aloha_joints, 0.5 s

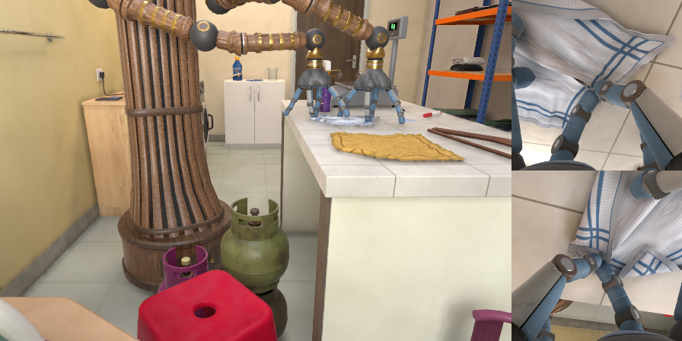R joints -46 64 -43 37 36 -90 127, 525 472 848, 4 4 -100, 55 -83 -1, 0, tips 0 -4 179, 130 0 169, 1 8 178, -128 0 172. L joints -3 90 115 77 -96 -65 -130, 684 613 849, 0 1 -100, -53 85 1, 0, tips 0 9 180, 116 0 177, 0 -10 179, -116 0 177. Torso joints 338. Camera 1688 -356 1072, -86 41 -31, 44 90 0
[-0.046, 1.573, 2.002, 1.338, -1.684, -1.141, -2.275, 0.00, 0.000, 0.009, 0.180, 0.116, 0.000, 0.177, 0.000, -0.010, 0.179, -0.116, 0.000, 0.177, -0.802, 1.116, -0.758, 0.653, 0.637, -1.567, 2.219, 0.00, 0.000, -0.004, 0.179, 0.130, 0.000, 0.169, 0.001, 0.008, 0.178, -0.128, 0.000, 0.172, 0.338]

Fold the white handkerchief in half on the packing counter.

[-0.045, 1.567, 2.004, 1.334, -1.684, -1.138, -2.273, 0.00, 0.000, -0.017, 0.162, 0.116, 0.000, 0.177, 0.000, 0.025, 0.153, -0.116, 0.000, 0.177, -0.807, 1.117, -0.757, 0.637, 0.638, -1.557, 2.214, 0.10, 0.000, -0.027, 0.179, 0.140, 0.000, 0.162, 0.000, 0.029, 0.180, -0.144, 0.000, 0.160, 0.337]
